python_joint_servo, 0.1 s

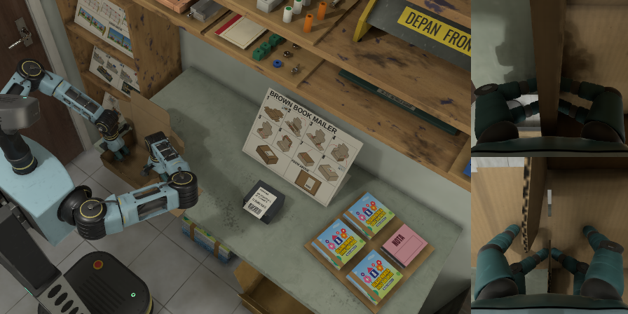R joints 82 30 -107 96 83 -72 -24, 443 -99 16, -4 -1 -100, -1 100 -1, 93, tips 21 -52 132, 19 58 132, -19 7 126, -19 -7 125. L joints 92 33 -121 106 -97 60 -15, 413 118 5, 0 0 -100, 1 -100 0, 7, tips 19 12 107, 19 -11 106, -19 -11 105, -19 16 107. Torso joints 776. Base. Camera -184 -880 1541, 48 33 -82, 61 -79 4
right.servo_j([1.440, 0.529, -1.864, 1.669, 1.450, -1.248, -0.412])
right.gripper.move(0.093)
right.move_thumb(0.021, -0.052, 0.132)
right.move_index(0.019, 0.058, 0.132)
right.move_middle(-0.019, 0.007, 0.126)
right.move_ring(-0.019, -0.007, 0.125)
left.servo_j([1.612, 0.567, -2.120, 1.846, -1.690, 1.054, -0.261])
left.gripper.move(0.007)
left.move_thumb(0.019, 0.012, 0.107)
left.move_index(0.019, -0.011, 0.106)
left.move_middle(-0.019, -0.011, 0.105)
left.move_ring(-0.019, 0.016, 0.107)
torso.move(0.776)
base.move(0.000, 0.000, 0.000)

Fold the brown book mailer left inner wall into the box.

right.servo_j([1.430, 0.530, -1.870, 1.668, 1.435, -1.230, -0.412])
right.gripper.move(0.079)
right.move_thumb(0.020, -0.043, 0.133)
right.move_index(0.019, 0.049, 0.134)
right.move_middle(-0.019, -0.005, 0.119)
right.move_ring(-0.019, 0.005, 0.119)
left.servo_j([1.613, 0.565, -2.117, 1.844, -1.686, 1.055, -0.260])
left.gripper.move(0.000)
left.move_thumb(0.019, 0.005, 0.104)
left.move_index(0.019, -0.003, 0.101)
left.move_middle(-0.019, -0.003, 0.101)
left.move_ring(-0.019, 0.011, 0.103)
